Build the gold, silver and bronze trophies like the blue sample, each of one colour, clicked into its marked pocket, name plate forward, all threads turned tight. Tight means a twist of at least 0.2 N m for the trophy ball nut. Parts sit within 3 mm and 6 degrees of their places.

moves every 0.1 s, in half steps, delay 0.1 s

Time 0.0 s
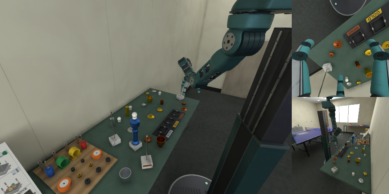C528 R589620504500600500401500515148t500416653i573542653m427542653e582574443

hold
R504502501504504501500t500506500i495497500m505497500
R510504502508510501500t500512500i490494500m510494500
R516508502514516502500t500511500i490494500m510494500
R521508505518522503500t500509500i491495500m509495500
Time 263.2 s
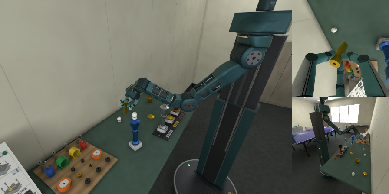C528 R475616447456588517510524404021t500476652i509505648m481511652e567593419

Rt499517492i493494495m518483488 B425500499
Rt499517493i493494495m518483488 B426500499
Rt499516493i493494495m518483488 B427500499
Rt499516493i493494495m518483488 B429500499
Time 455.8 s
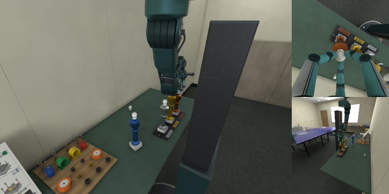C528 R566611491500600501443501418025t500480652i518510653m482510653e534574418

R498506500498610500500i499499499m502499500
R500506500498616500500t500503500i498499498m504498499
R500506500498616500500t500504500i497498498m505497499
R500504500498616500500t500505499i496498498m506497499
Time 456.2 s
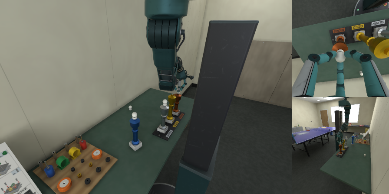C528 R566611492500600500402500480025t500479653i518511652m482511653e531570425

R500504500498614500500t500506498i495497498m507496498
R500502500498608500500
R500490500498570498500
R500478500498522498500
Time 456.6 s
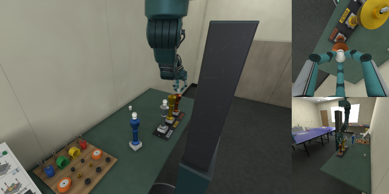C528 R566611492499600501415499553024t500480653i518510652m482510653e533558436

R498480500498462500500
R498488498500416500500t500499499i499499500m498501499
R499498496500392500500t500495500i501500502m494504500
R499500496500388500500t500494501i502501502m493504501
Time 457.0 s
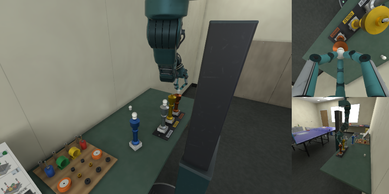C528 R566608492500600500402500521018t500482652i516509652m485508652e532561434

R500500498500388500500t500498501m498501501
R502500500500388500500t500501500
R502500500500388500500t500502500i500500499m502499500
R502502498502396498500
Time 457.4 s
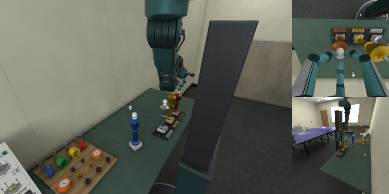C528 R565608492500600499418499443025t500479653i517510653m482511653e532571423

R500514498502432498500
R500526498500480500500
R500522500500540502500
R498512500500586502500t500501500
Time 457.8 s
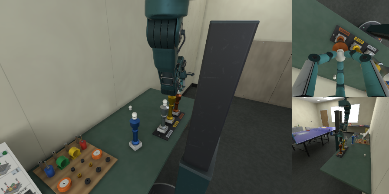C528 R566611491500600500443500418025t500479653i518510652m482511653e534574418

R498506500498610500500t500502499i499499500m503498500
R498504500498616500500t500503499i498499500m504498500
R498504500498616500500t500505498i497498500m505497499
R500504500498616500500i496497499m506496498
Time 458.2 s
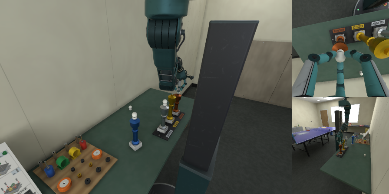C528 R566611492499600500402499480025t500479653i518511653m482510653e531570425

R500504500498616498500t500507498i495497499m507496497
R500502500498608498500
R500490500498570498500
R500478500498522500500
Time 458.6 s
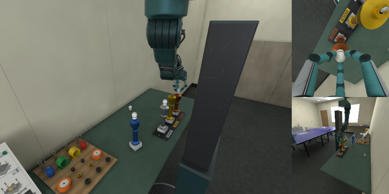C528 R566611492500600501415499553025t500480653i518510654m482510653e533558436

R500480500498462500500
R498488498500414500500t500499500i499500499m499501500
R499498496500392500500t500495500i500500497m494503501
R498500498500388500500t500492501m492505502
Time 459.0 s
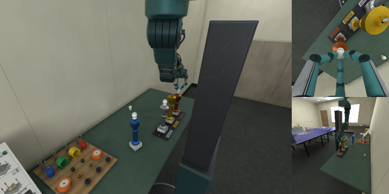C528 R566608492499600500402499520019t500482652i516509653m486508652e532561434

R502500500500388498500t500498501i501501500m497502501
R502500500500388498500t500501500m501500500
R502502498500388500500t500503500
R500500498500396500500
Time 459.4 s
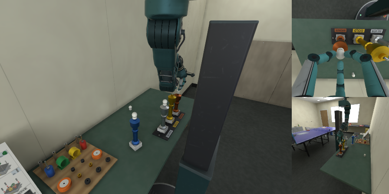C528 R565608492500600500418500443025t500479653i517510652m481511653e532571423

R500498498502432500500
hold
R500500500500496500500
R500502500
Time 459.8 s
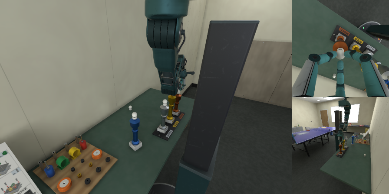C528 R566608491500600500447500415024t500480653i517510652m482510653e534573419

hold
hold
hold
hold
R500500498
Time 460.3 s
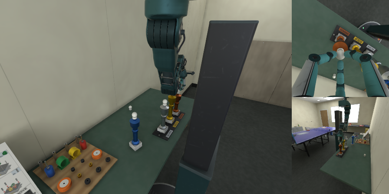C528 R566608491500600500447500416024t500480653i517510652m482510653e534573419

hold
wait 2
R498514500
R498526500500508500500
R500522498500544500500
